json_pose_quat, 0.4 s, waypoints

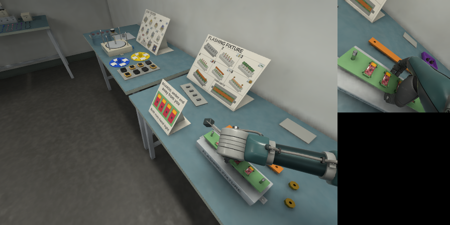R 492 -60 72, 2 -1 -100, 86 -51 2, 50, tips 15 13 125, 24 78 126, 6 78 125, -10 43 56, -22 42 51. Base. Camera 126 33 598, 63 31 -71, 44 -90 0
{"arm": {"position": [0.492, -0.060, 0.072], "rotation": [0.008, 0.868, 0.497, 0.006], "gripper": 0.050, "thumb": [0.015, 0.013, 0.125], "index": [0.024, 0.078, 0.126], "middle": [0.006, 0.078, 0.125], "ring": [-0.010, 0.043, 0.056], "little": [-0.022, 0.042, 0.051]}, "base": [0.000, 0.000, 0.000]}

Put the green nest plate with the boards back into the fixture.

{"arm": {"gripper": 0.066, "thumb": [0.014, 0.004, 0.124], "index": [0.024, 0.088, 0.125], "middle": [0.006, 0.087, 0.125], "ring": [-0.010, 0.043, 0.059], "little": [-0.021, 0.041, 0.051]}}
